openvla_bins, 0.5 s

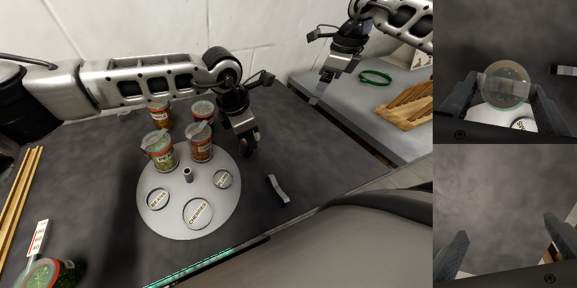R 316 -161 463, 0 62 78, 58 -64 51, 93. L 90 -24 418, 40 50 77, 21 77 -60, 63. Base. Head -20 52. Camera 423, 0 -62 -78

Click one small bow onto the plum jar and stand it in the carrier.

128 128 128 128 128 128 216 104 145 104 129 174 185 123 128 128 128 128 128
